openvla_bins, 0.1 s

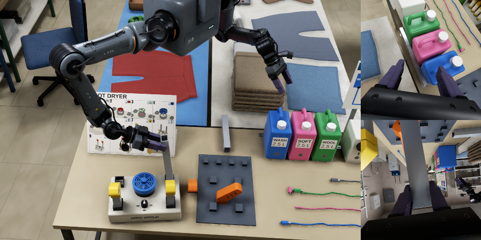R -70 95 1687, 92 26 28, -6 -63 77, 37. L 480 -157 1933, 50 82 29, -59 56 -58, 70. Base. Camera 2383, 0 -72 -69

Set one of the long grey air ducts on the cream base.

125 127 130 124 131 125 75 128 128 128 128 128 128 191 128 128 128
